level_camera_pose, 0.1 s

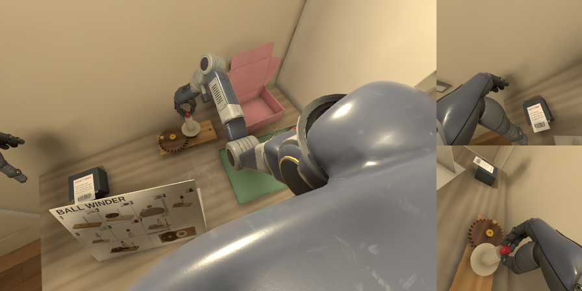R -130 590 472, 0 100 0, -100 0 -7, 11, tips 15 34 124, 24 61 126, 6 57 125, -9 41 58, -21 41 52. L -500 405 176, 0 100 0, 55 0 -84, 96, tips 15 12 123, 21 -106 124, 4 -106 125, -13 -107 122, -28 -104 102. Base. Head -33 62. Camera 795, 0 88 47, 100 0 0
R468647368500600500400500493011t500500500i500500500m500500500r500500500l500500500 L375601294500600500555500416096t500500500i500500500m500500500r500500500l500500500 B500500500 E500500

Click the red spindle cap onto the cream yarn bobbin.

R468648368500600500400500493000t503524490i497486494m499490495r499501499
